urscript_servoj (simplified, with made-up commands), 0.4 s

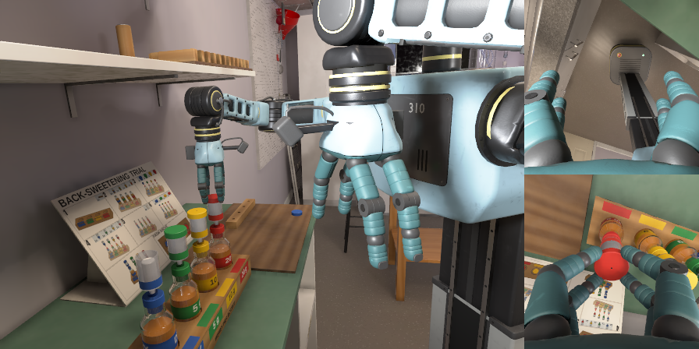R joints 78 63 -68 112 -91 102 149, 440 -268 243, 1 0 -100, 20 98 0, 19, tips 18 -18 130, 19 18 130, -19 18 130, -19 -18 130. L joints 116 64 -88 131 -65 101 -20, 330 201 331, 0 0 -100, 0 -100 0, 112, tips 19 66 131, 19 -66 131, -19 -66 131, -19 66 131. Torso joints 830. Base. Camera 517 514 485, -24 -94 -25, -96 26 -6
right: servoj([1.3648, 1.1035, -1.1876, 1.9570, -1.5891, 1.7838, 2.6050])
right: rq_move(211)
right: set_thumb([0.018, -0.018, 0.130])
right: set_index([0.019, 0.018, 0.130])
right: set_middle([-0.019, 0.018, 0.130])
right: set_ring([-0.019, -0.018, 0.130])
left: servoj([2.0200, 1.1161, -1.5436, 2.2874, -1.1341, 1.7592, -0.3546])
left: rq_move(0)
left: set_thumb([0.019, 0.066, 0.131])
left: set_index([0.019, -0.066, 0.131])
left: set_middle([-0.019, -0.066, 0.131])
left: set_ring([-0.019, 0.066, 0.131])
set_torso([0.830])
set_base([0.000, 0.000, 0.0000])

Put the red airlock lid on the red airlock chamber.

right: servoj([1.3504, 1.1070, -1.1954, 1.9586, -1.6026, 1.7667, 2.6010])
right: rq_move(246)
right: set_thumb([0.017, -0.009, 0.127])
right: set_index([0.022, 0.004, 0.125])
right: set_middle([-0.016, 0.003, 0.124])
right: set_ring([-0.016, -0.003, 0.124])
left: servoj([2.0192, 1.1135, -1.5444, 2.2840, -1.1349, 1.7593, -0.3556])
set_base([0.000, 0.000, 0.0003])
